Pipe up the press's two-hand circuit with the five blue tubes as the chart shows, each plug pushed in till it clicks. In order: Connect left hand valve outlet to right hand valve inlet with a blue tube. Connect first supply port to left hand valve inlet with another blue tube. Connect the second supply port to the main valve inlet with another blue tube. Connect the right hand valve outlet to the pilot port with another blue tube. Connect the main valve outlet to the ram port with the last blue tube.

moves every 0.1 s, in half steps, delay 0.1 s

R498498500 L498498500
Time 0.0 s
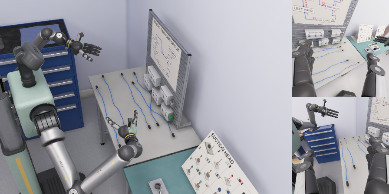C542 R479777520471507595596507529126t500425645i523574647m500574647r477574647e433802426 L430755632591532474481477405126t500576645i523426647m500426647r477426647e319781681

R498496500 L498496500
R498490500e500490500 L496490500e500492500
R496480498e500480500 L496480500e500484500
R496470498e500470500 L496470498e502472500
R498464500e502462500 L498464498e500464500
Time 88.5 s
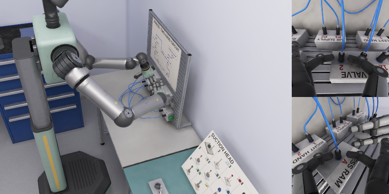C542 R537814607510561579475425561027t500476629i523598633m500520631r477599633e480752496 L524814645535593515469496595027t500524629i523401632m500479630r477402634e417778644

Rr500504497 Lr500497498
R496500500498500500500 L496498500i500498498
R494500498494498500500 L492498498500500502500r500496497
R486498494490500496500i500501499r500502498 L484496496500500500500r500497497
R476492490486502492500 L474492492498500498500r500496497
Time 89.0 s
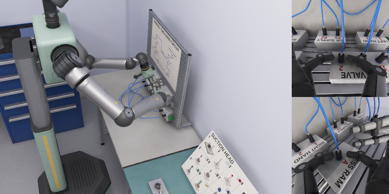C542 R537815606510564576475427564026t500477629i523602629m500521631r477601631e481751496 L523814644534593515469496595026t500523629i523398629m500479630r477402633e416778645

R462482482486506488500 L460484492498498492500r500494494
R454470475488512484500 L448470497496498484500r500495496
R450460467492514482500 L436462499494498478500
R446452461498516480500 L430454503494496476500
R448456457502514484500 L430456507494496478500
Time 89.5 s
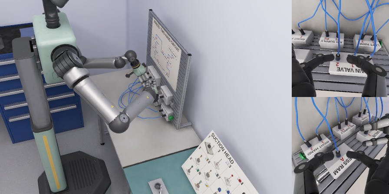C542 R525807598528568568472438573026t500477629i523602629m500521631r477601631e473748480 L509806643548587512467505594026t500523629i523398629m500479630r477397628e398784651

R453464455502512488500 L434464509496498482500r500501501
R466472460500508492500 L446472511498498488500
R476482472 L464482508498498492500
R486490486500500498500 L480492506
R494496494 L490498504
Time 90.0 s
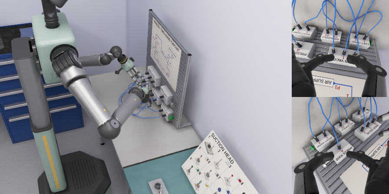C542 R516800588536565566473439575026t500477629i523602629m500521631r477601631e467743469 L497799645557581510466512593026t500523629i523398629m500479630r477397629e384786655

L496498502
hold
hold
hold
hold
R500498500
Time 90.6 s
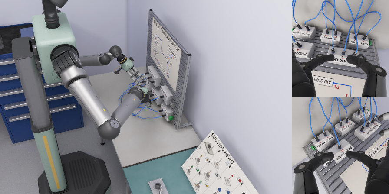C542 R516800588536565567472439575026t500477629i523602629m500521631r477601631e466742469 L496799645557582511466512593026t500523629i523398629m500479630r477398629e384786656

L500500502
R500498500
L498498500
hold
hold
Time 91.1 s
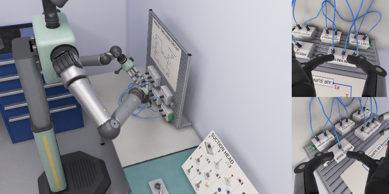C542 R517800588536565567472439575026t500477629i523602629m500521631r477601631e466742469 L497799645557582511466512593026t500523629i523398629m500479630r477398629e384786655

hold
hold
hold
hold
hold
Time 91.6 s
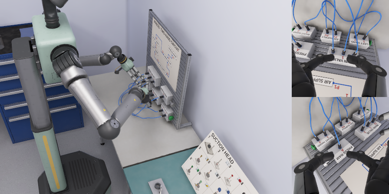C542 R517800588536565567472439575026t500477629i523602629m500521631r477601631e466742469 L497799645557582511466512593026t500523629i523398629m500479630r477398629e384786655

hold
hold
hold
hold
hold
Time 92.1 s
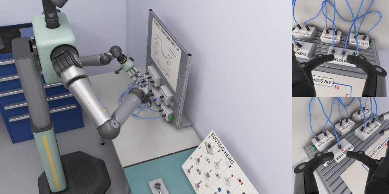C542 R517800588536565567472439575026t500477629i523602629m500521631r477601631e466742469 L497799645557582511466512593026t500523629i523398629m500479630r477398629e384786655

done
